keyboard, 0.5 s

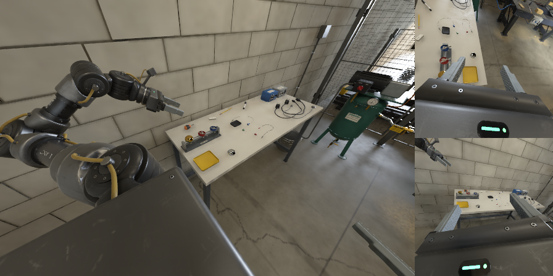R 321 254 93, -30 7 95, 87 -40 30, 110. L -118 280 505, 83 52 21, 32 -11 -94, 80. Camera 661, 0 66 75, 100 0 0

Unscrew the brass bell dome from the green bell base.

L> a1 f94 w60 k8 q25 j11 x6
